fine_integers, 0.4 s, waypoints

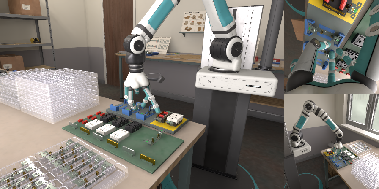R 405 -291 815, -9 2 -100, 74 -66 -8, 23, tips 0 -19 146, 111 -36 129, 13 18 147, -11 15 147, -111 -36 130. Base. Camera 1071 61 1103, -85 -43 -30, -45 89 0
40458,-29068,81463,-28113,-12608,1073,2335,0,-1854,14627,11135,-3648,12933,1261,1781,14673,-1075,1526,14707,-11103,-3582,12967,0,0,0

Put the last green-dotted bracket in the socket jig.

44733,-25314,81509,-22229,-21240,654,2324,0,-1852,14631,11147,-3657,12917,1225,1789,14620,-1073,1511,14709,-11191,-3607,12880,10,0,1
